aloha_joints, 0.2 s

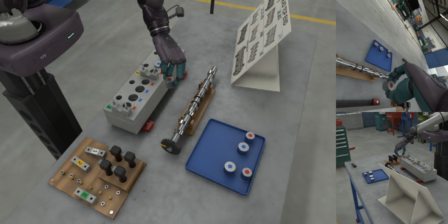R joints -82 72 -70 111 56 29 10, 491 125 1050, -9 -25 -96, 93 -37 1, 21, tips 15 27 124, 24 63 125, 6 65 125, -11 43 56, -22 41 51. Torso joints 875. Base. Camera 764 -381 1568, -32 56 -76, 89 45 -5
[-1.433, 1.261, -1.225, 1.939, 0.976, 0.508, 0.176, 0.22, 0.015, 0.027, 0.124, 0.024, 0.063, 0.125, 0.006, 0.065, 0.125, -0.011, 0.043, 0.056, -0.022, 0.041, 0.051, 0.875, 0.000, 0.000, 0.000]

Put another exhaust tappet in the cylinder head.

[-1.622, 1.166, -1.204, 2.062, 0.978, 0.420, 0.099, 0.07, 0.017, 0.044, 0.120, 0.022, 0.054, 0.122, 0.006, 0.057, 0.122, -0.011, 0.043, 0.056, -0.021, 0.041, 0.051, 0.876, 0.000, 0.000, 0.000]
